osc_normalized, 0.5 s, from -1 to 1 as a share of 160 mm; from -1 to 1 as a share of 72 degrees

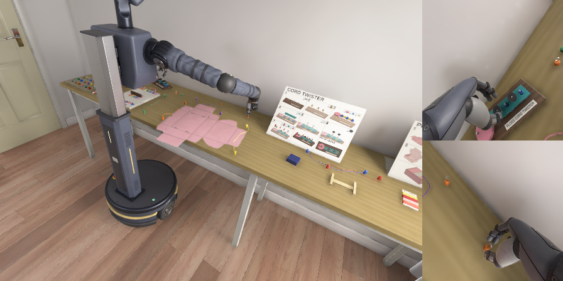R 515 -564 35, 0 0 -100, 97 26 0, 20, tips 15 29 125, 24 62 126, 6 65 126, -10 42 60, -22 40 54. L 557 254 85, 0 0 -100, -89 45 0, 32, tips 15 -23 125, 24 -70 126, 6 -70 125, -10 -40 65, -22 -39 59. Base. Camera -760 -956 723, 72 37 -59, 51 -86 8

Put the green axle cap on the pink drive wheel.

[0.003, 0.003, 0.118, -0.004, 0.001, -0.310, 0.42, 0.000, 0.000, 0.000, 0.000, 0.000, 0.000, 0.000, 0.000, 0.000, 0.001, -0.002, 0.018, 0.002, -0.005, 0.017, -0.186, -0.788, 0.012, 0.000, -0.001, 0.166, 0.32, 0.000, 0.000, 0.000, 0.000, 0.000, 0.000, 0.000, 0.000, 0.000, 0.000, 0.000, 0.000, 0.000, 0.000, 0.000, 0.000, 0.000, 0.000]
